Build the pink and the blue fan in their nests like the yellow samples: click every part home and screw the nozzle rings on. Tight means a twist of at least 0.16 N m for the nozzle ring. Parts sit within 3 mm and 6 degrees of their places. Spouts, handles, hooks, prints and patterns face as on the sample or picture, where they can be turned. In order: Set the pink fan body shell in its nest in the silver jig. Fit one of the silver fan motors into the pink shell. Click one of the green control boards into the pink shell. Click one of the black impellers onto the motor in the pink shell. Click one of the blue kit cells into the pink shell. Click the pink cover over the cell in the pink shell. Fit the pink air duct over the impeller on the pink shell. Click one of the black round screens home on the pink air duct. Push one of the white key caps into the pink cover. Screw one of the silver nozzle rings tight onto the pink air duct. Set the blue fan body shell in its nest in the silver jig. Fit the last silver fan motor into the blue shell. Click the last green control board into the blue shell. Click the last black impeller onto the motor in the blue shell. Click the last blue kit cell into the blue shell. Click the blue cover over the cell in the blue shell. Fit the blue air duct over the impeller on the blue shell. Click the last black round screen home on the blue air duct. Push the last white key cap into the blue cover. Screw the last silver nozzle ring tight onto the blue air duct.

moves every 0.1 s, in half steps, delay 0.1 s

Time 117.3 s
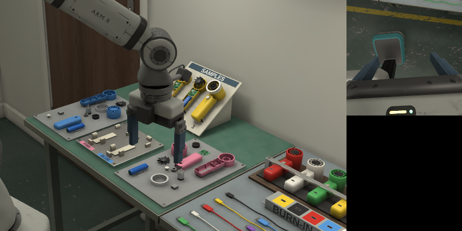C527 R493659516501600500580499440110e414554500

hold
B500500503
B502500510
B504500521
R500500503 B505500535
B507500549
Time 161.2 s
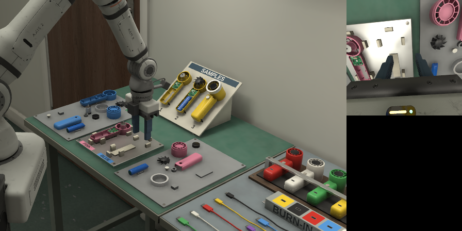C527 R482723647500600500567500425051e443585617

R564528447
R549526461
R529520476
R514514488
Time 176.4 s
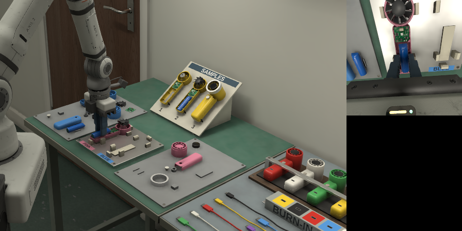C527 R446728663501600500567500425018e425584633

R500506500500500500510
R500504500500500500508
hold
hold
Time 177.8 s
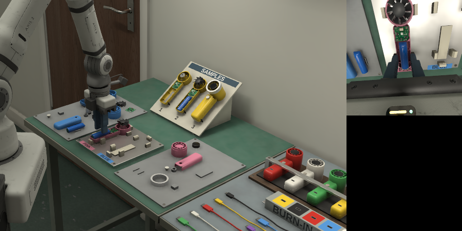C527 R446726663501600500567499425026e425583631

R500500500
hold
hold
hold
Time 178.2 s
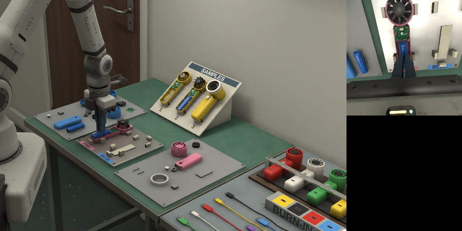C527 R446726663501600500567499425000e424583631

hold
hold
R500504500
R500508500
R500514500
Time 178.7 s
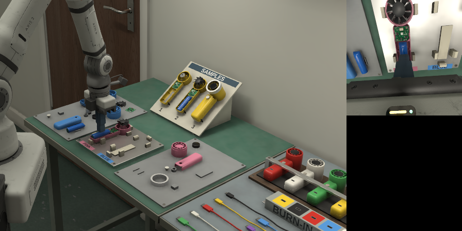C527 R446726663501600500567499425000e425583632

R500516500
R500518500
R500520500
R502502501500500500510
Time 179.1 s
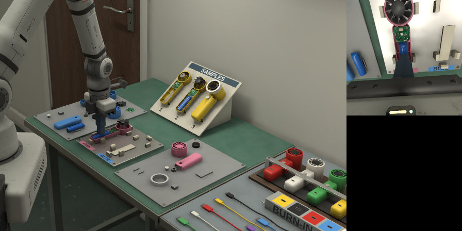C527 R446728663501600500567499425000e425584633

R500500500500500500505
hold
hold
hold
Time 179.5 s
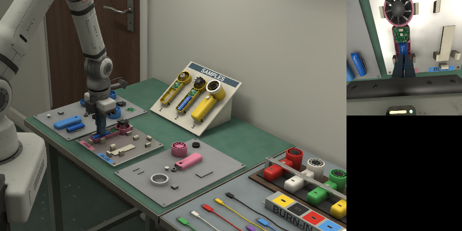C527 R446729663501600500567499425000e426585633

R500494500
R502488501502502501500
R509486497502512501500
R520488489500524500540
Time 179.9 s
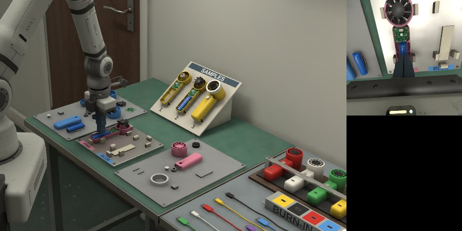C527 R446727663501600501566500424000e425584632

R534490482500542500540
R546490479500560500540
R557492474500570500540
R560492474500574500536
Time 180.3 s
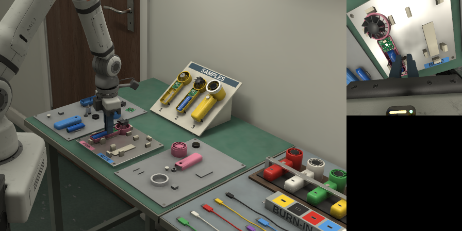C527 R453725660501600501542500409010e428583628

R559494471500576500500
R559496471500578500500
R561498472500576500500
R561498472500576500500
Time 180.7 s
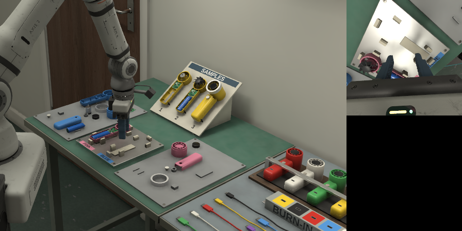C527 R467724653500600501480501402046e435583623

R561498472500576500500
R559498471500576500500
R559498471500576500500
R561500472498576499500
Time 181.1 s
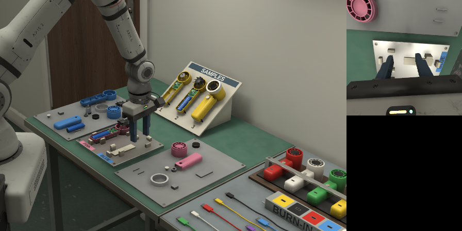C527 R480724647500600501431501427046e442585618

R559500471498578499500
R560502474500578500500
R560502474500576500500
R559502471500576500500
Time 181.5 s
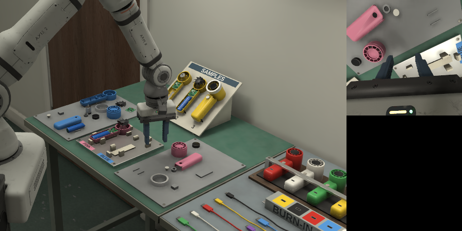C527 R491724642500600500405500469046e448588614

R559504471500576500500
R559506471501576498500
R560508474498576499500
R557510474498574499500
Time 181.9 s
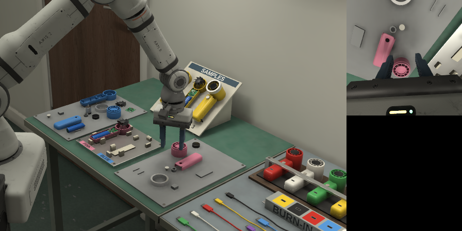C527 R504724635500600501403500525046e455591609

R549512478500562500500
R537514482500548500500
R524514490501530498500
R512512494501516498500
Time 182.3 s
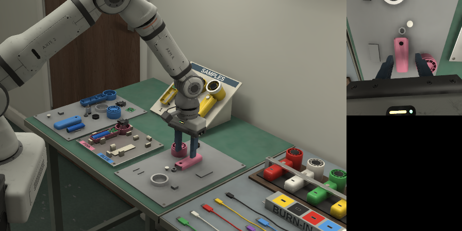C527 R515727630500600500426500567046e460597606

R505506496
hold
hold
hold
R497510500
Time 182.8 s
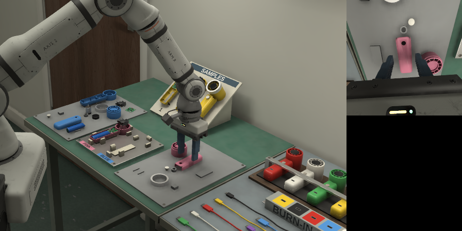C527 R516729630501600501429500570046e462598606

R497522500
R497528500
R500526500
R500518500
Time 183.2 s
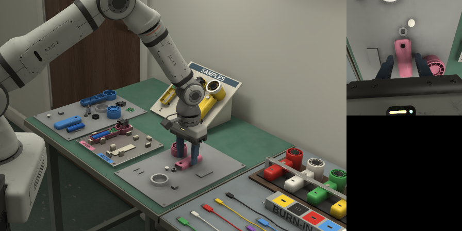C527 R516732630501600501429500570046e463601607

R500510500
hold
hold
R500498500500502500460
R500498500500502500460
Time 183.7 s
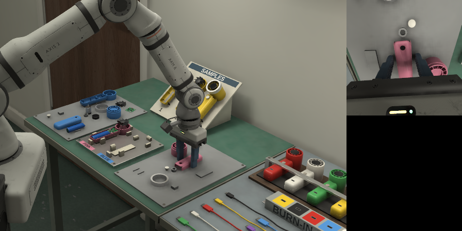C527 R516735630501600501429500570046e464602607

R500500500500500500460
R500500500500500500460
hold
hold
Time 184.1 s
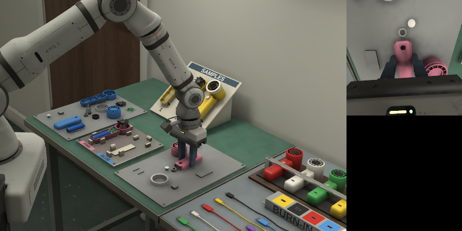C527 R516735630501600501429500571033e464602607

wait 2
R500478500
R499456502499496502500
R488442506500482500500
R474444513500466500500
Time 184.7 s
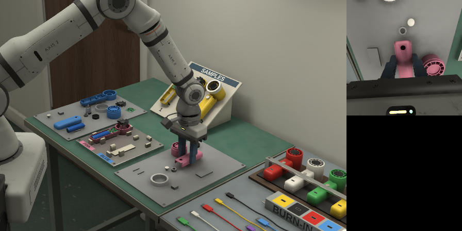C527 R516730630501600500429500570033e462599606

R458450522498446499500
R448458529500432500500
R444468532499424502500
R444476532499424502500
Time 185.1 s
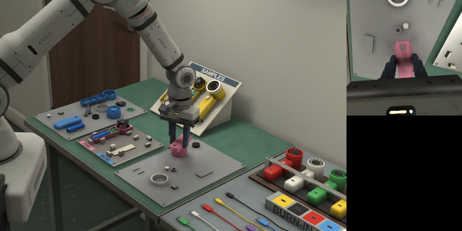C527 R508720634501600500408501540033e454590607

R444480532500424500500
R442482530500424500500
R442486530500424500500
R445490530499424502500
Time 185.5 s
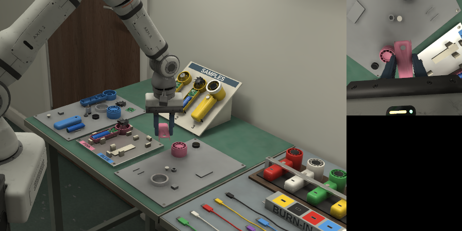C527 R496715641501600500401501485033e446584611

R445492530500424503500
R444492532502424501500
R442494530500424500500
R442496530500424500500
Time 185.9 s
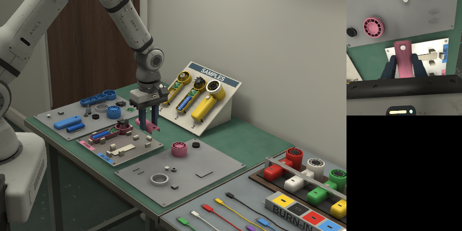C527 R484714648501600500424501435033e440580614

R444498532500424500500
R445502530500424500500
R444504532499422502500
R442506530499422502500
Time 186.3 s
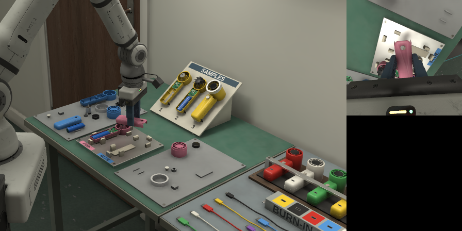C527 R472713654501600500471501404033e433578618

R444508532500424500500
R445514530502424501500
R445522530502426501500
R448528529500430500500
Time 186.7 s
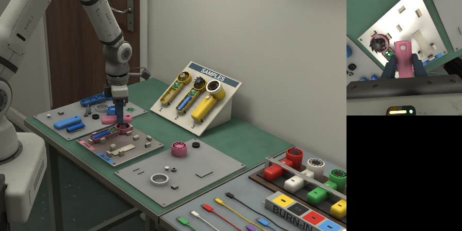C527 R460715661501600500527500404033e428578623

R457536524500442500500
R470540515500458500500
R484532509500478500500
R493520503500492500500
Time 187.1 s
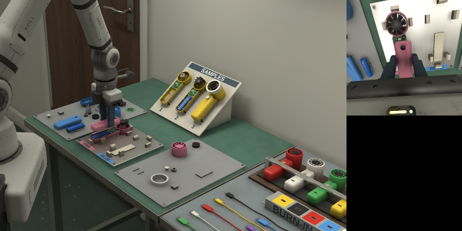C527 R451721666501600500562500422033e425582630

hold
hold
R500500500
hold
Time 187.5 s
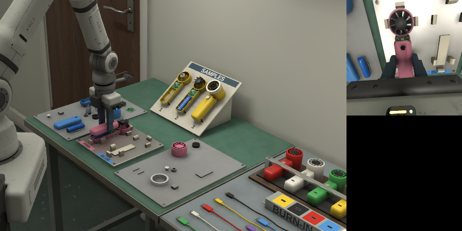C527 R450725667501600500567500426033e426584632

R500502500
R500508500
R500514500500498500500
R500514500
R500512500
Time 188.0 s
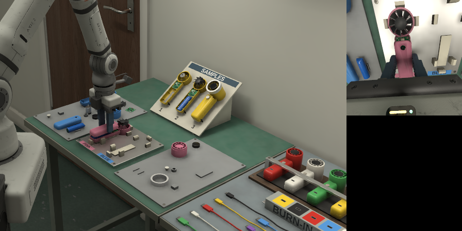C527 R450727667501600500567500426033e426585633

R500514500
R500516500
R500516500
R500520500
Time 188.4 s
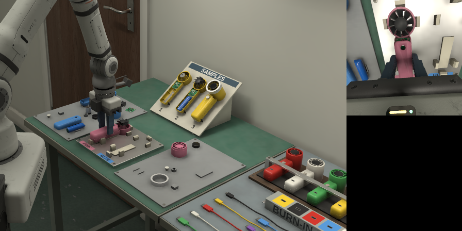C527 R450729667501600500568500426033e427586634

hold
hold
R500510500
R500502500
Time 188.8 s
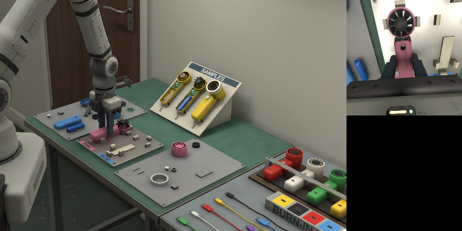C527 R450729667501600500567500426033e427587634

hold
R500502500500500500510
hold
hold
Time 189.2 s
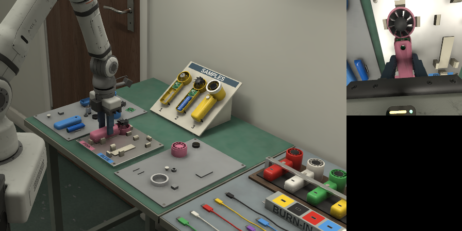C527 R450729667500600500568500426033e427587634

hold
hold
hold
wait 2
R500478500
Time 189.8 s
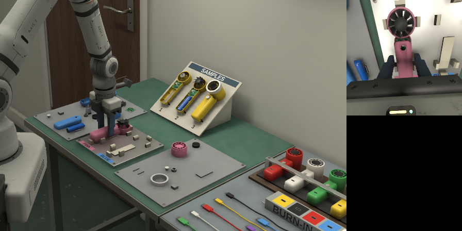C527 R450729667500600500568500426043e427587634

R501460498
R515464493
R532480488500500500520
R557490481
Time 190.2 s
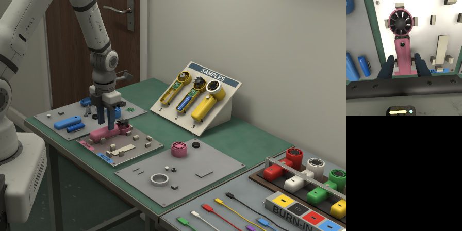C527 R451723666501600500568500426043e426583631

R576490475
R588494469
R596498467
R599500467500502500500
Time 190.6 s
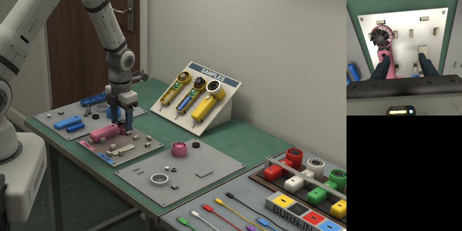C527 R466721661500600500568500426063e433583626

R599502467
R599502467
R596506467
R595506469
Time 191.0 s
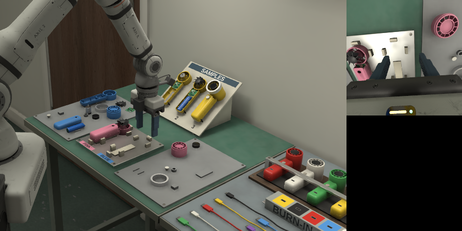C527 R484722655500600500567500426063e444588620

R589510470
R574510474
R555512480
R534510490
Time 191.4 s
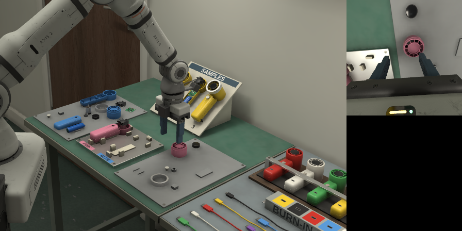C527 R505723647500600500567500426063e454594615

R518510495
hold
hold
hold
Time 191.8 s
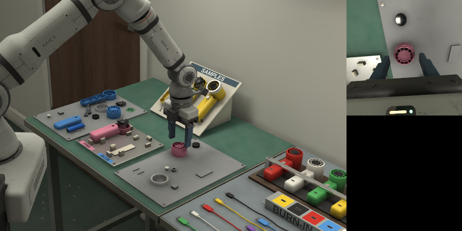C527 R510725646500600500567500426063e457597615

hold
R500510500
R498522499
R498534499
R500538500
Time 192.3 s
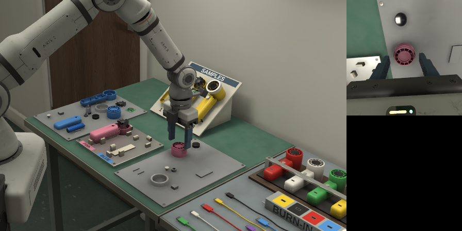C527 R510727646500600500567500426063e457599615

R500528500
R500512500
R500502500
R500500500500500500483
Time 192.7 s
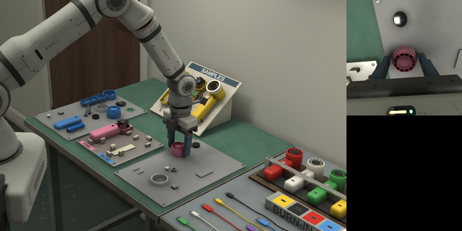C527 R510733646500600500567500426063e459602616

hold
hold
hold
hold
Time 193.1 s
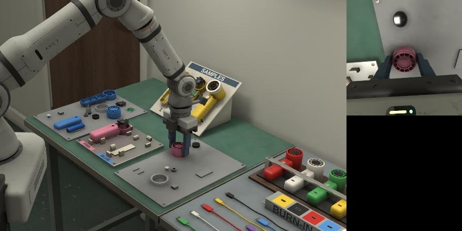C527 R510733646500600500567500426050e459603616

hold
hold
R500500500501500498494
hold
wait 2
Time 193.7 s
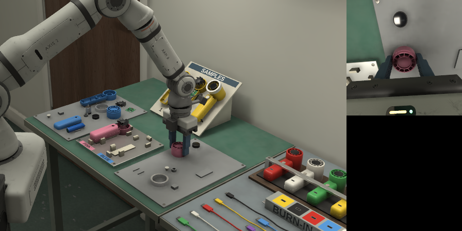C527 R510733646501600500567499426050e459602616

hold
R500490500
R497480500
R486474510
R469474520499496502500
